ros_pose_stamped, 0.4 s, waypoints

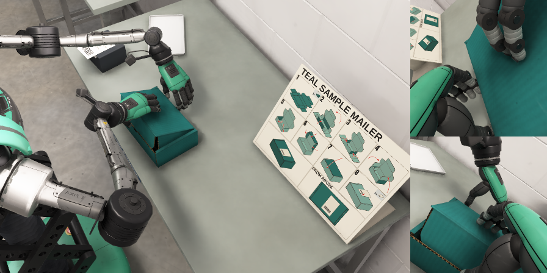R 428 10 929, 22 23 -95, 93 24 27, 77, tips 15 1 125, 21 93 125, 4 94 125, -12 93 122, -27 94 107. L 561 43 881, 0 1 -100, -14 99 1, 52, tips 15 -13 124, 21 -80 125, 4 -80 125, -13 -81 121, -28 -83 110. Base. Camera 166 -848 1947, 30 53 -79, 86 -51 -1
right_pose: {position: {x: 0.4283, y: 0.0101, z: 0.9292}, orientation: {x: 0.596, y: 0.787, z: 0.158, w: 0.020}}
right_gripper: {position: 0.0772}
right_thumb: {thumb_x: 0.0147, thumb_y: 0.0013, thumb_z: 0.1245}
right_index: {index_x: 0.0213, index_y: 0.0928, index_z: 0.1254}
right_middle: {middle_x: 0.0041, middle_y: 0.0942, middle_z: 0.1250}
right_ring: {ring_x: -0.0123, ring_y: 0.0929, ring_z: 0.1220}
right_little: {little_x: -0.0274, little_y: 0.0939, little_z: 0.1074}
left_pose: {position: {x: 0.5609, y: 0.0426, z: 0.8812}, orientation: {x: -0.071, y: 0.997, z: 0.003, w: 0.000}}
left_gripper: {position: 0.0518}
left_thumb: {thumb_x: 0.0151, thumb_y: -0.0134, thumb_z: 0.1244}
left_index: {index_x: 0.0212, index_y: -0.0804, index_z: 0.1253}
left_middle: {middle_x: 0.0044, middle_y: -0.0800, middle_z: 0.1254}
left_ring: {ring_x: -0.0125, ring_y: -0.0806, ring_z: 0.1214}
left_little: {little_x: -0.0279, little_y: -0.0830, little_z: 0.1096}
base: {forward: 0.0000, left: 0.0000, turn_left: 0.000}

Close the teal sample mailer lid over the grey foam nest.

right_pose: {position: {x: 0.4260, y: 0.0100, z: 0.9348}, orientation: {x: 0.605, y: 0.790, z: 0.091, w: -0.033}}
right_gripper: {position: 0.0731}
right_thumb: {thumb_x: 0.0149, thumb_y: 0.0013, thumb_z: 0.1245}
right_index: {index_x: 0.0203, index_y: 0.0901, index_z: 0.1256}
right_middle: {middle_x: 0.0041, middle_y: 0.0885, middle_z: 0.1255}
right_ring: {ring_x: -0.0123, ring_y: 0.0926, ring_z: 0.1220}
right_little: {little_x: -0.0273, little_y: 0.0941, little_z: 0.1080}
left_pose: {position: {x: 0.5610, y: 0.0425, z: 0.8813}, orientation: {x: -0.071, y: 0.997, z: 0.003, w: 0.000}}
left_gripper: {position: 0.0514}
left_thumb: {thumb_x: 0.0149, thumb_y: -0.0134, thumb_z: 0.1247}
left_middle: {middle_x: 0.0045, middle_y: -0.0798, middle_z: 0.1247}
left_ring: {ring_x: -0.0125, ring_y: -0.0810, ring_z: 0.1214}
left_little: {little_x: -0.0283, little_y: -0.0822, little_z: 0.1095}
